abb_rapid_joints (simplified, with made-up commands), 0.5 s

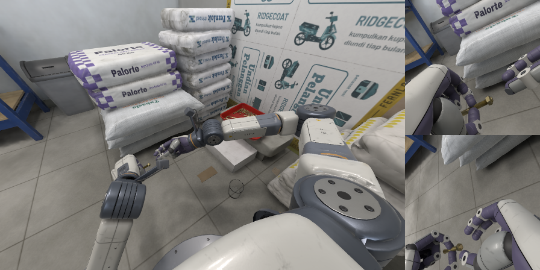R joints 71 65 -88 125 -109 24 -67, 470 -68 426, -10 96 -25, 85 -5 -53, 24, tips 15 27 124, 24 66 125, 6 66 125, -10 40 66, -22 39 59. L joints 21 4 -47 131 -22 -99 53, 471 3 399, 37 -20 -91, -93 -18 -33, 0, tips 18 -34 107, 20 -50 108, 7 -45 63, -10 -43 56, -22 -41 51. Torso joints 117. Base. Head -32 44. Camera 120 -44 833, 61 -38 -69, -53 -85 0
T_ROB_R: MoveAbsJ [71.1,64.6,-87.8,125.3,-108.9,24.0,-67.2], v10, fine, tool0;
T_ROB_R: g_MoveTo 23.6;
T_ROB_R: Set_thumb [15.1,27.2,124.5];
T_ROB_R: Set_index [23.9,65.9,124.9];
T_ROB_R: Set_middle [5.9,65.7,125.5];
T_ROB_R: Set_ring [-9.6,39.9,66.0];
T_ROB_R: Set_little [-21.6,38.6,59.3];
T_ROB_L: MoveAbsJ [21.2,4.2,-46.8,131.4,-21.8,-99.1,52.8], v10, fine, tool0;
T_ROB_L: g_MoveTo 0.0;
T_ROB_L: Set_thumb [17.8,-34.4,106.6];
T_ROB_L: Set_index [19.5,-50.3,107.6];
T_ROB_L: Set_middle [6.6,-44.8,63.0];
T_ROB_L: Set_ring [-10.4,-42.6,56.3];
T_ROB_L: Set_little [-21.7,-41.3,51.4];
Set_torso [117.4];
Set_base [0.0,0.0,0.0];
Set_head [-31.9,43.6];

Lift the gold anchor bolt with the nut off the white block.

T_ROB_R: MoveAbsJ [79.7,56.7,-87.2,117.6,-80.9,49.9,-51.0], v80, fine, tool0;
T_ROB_R: g_MoveTo 23.3;
T_ROB_R: Set_thumb [15.1,27.8,124.0];
T_ROB_R: Set_index [23.9,66.2,124.8];
T_ROB_R: Set_middle [6.0,65.8,125.5];
T_ROB_R: Set_ring [-9.5,39.9,66.4];
T_ROB_R: Set_little [-21.5,38.6,59.2];
T_ROB_L: MoveAbsJ [21.5,3.4,-47.4,130.9,-22.5,-99.1,53.0], v20, fine, tool0;
T_ROB_L: Set_thumb [19.8,-45.9,102.1];
T_ROB_L: Set_index [22.6,-36.4,95.8];
T_ROB_L: Set_middle [6.6,-44.6,62.6];
T_ROB_L: Set_ring [-10.6,-42.9,56.0];
T_ROB_L: Set_little [-21.1,-40.6,51.4];
